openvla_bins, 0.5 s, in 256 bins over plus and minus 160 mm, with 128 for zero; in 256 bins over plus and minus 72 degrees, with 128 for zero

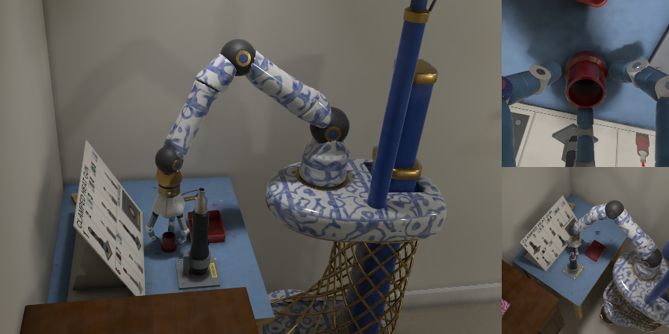R -234 198 1616, -8 86 50, -5 50 -87, 52, tips 0 -34 147, 29 17 146, -30 17 147. Base. Camera 1026, 7 -87 -49

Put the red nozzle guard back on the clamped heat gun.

128 128 128 128 128 128 69 128 135 128 124 126 128 133 125 128 128 128 128
